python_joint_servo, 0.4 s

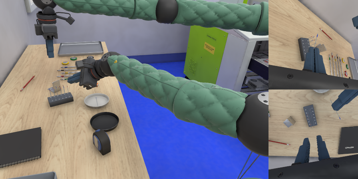R joints 92 28 -79 43 82 -93 -2, 1084 -380 237, 8 3 -100, -28 96 0, 18. L joints 84 3 -93 68 34 -40 -79, 1012 -311 146, 75 -46 -48, -15 -82 55, 0. Torso joints 666. Camera 936 464 541, -20 -84 -51, -98 22 2
right.servo_j([1.597, 0.494, -1.376, 0.751, 1.434, -1.632, -0.040])
right.gripper.move(0.018)
left.servo_j([1.461, 0.044, -1.618, 1.194, 0.585, -0.698, -1.382])
left.gripper.move(0.000)
torso.move(0.666)

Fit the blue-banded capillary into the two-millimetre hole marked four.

right.servo_j([1.597, 0.493, -1.376, 0.750, 1.434, -1.632, -0.041])
left.servo_j([1.411, -0.012, -1.625, 1.098, 0.002, -0.565, -1.361])
left.gripper.move(0.003)
